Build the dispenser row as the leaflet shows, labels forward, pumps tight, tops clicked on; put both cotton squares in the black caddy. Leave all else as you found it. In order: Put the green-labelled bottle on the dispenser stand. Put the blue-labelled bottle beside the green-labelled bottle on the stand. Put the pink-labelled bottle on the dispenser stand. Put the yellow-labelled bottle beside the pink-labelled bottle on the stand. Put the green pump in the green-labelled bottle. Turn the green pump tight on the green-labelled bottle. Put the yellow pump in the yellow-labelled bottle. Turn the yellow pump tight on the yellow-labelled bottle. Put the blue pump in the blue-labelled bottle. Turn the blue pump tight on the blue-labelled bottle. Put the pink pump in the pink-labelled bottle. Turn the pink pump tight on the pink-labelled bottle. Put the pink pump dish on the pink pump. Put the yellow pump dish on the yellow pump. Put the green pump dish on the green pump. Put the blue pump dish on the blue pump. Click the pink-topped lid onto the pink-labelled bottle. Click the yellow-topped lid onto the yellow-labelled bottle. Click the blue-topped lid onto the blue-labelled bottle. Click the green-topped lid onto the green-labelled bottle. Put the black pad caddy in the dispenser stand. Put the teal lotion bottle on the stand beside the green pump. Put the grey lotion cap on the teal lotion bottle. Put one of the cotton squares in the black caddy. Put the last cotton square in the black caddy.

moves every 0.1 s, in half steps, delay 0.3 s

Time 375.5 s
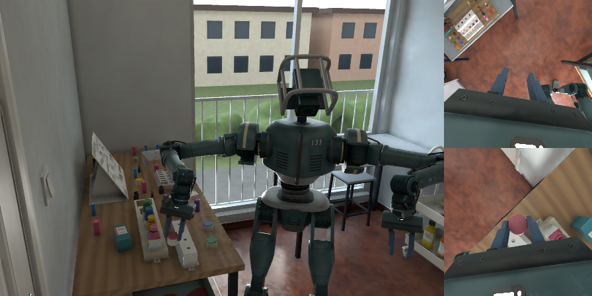C519 R458679527482596478404487523036e448629611 L639670491499597474415513551041e701617549

R546482494502478499500
R521492496
R506498498
hold
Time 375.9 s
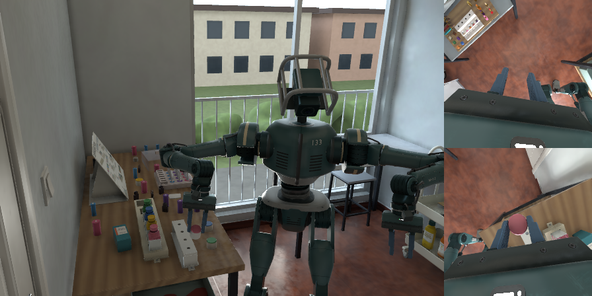C519 R479670524489596476401486492036e449630602 L639670491499597474415513551041e701617549

hold
B498499496
B493495483
B487491465
B482487450
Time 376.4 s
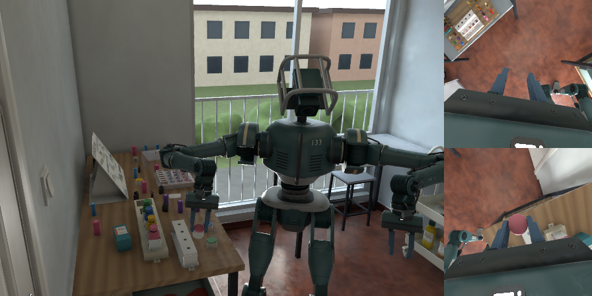C519 R481669524490597476402487488036e449630601 L639670491499597474415513551041e701617549

B478485440
B476484436
B478484439
B481486447
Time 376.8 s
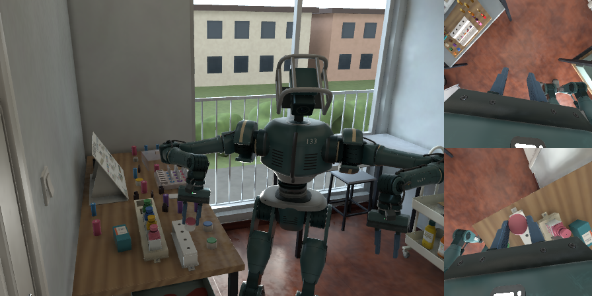C519 R471670539488597477401487497036e446630619 L624670492497597474420513559041e691617544

B486490462
B492495479
B497498490
B497495484
